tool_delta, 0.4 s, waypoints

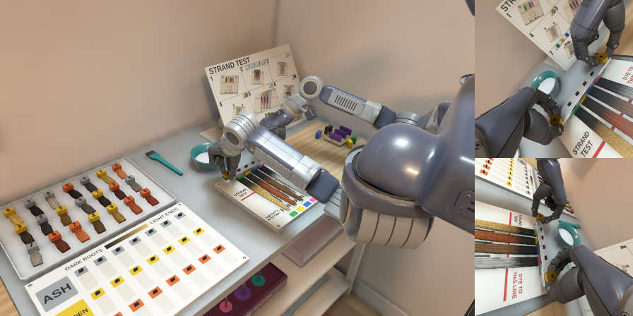R 125 638 994, 1 100 0, -99 1 -13, 17, tips 14 31 124, 24 64 125, 6 62 124, -10 40 61, -21 39 55. L -4 637 868, 0 100 0, 38 -1 -92, 17, tips 16 -30 124, 24 -61 125, 6 -63 125, -10 -40 61, -21 -40 55. Base. Camera 692, 2 56 83, 100 -3 0

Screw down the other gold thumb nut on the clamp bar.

R500501500500500593485t504517495i499491497m500493497r500501496l500500498 L499499499501500593486t500479493i498509497m499508497r500500497l500499497 B499500500
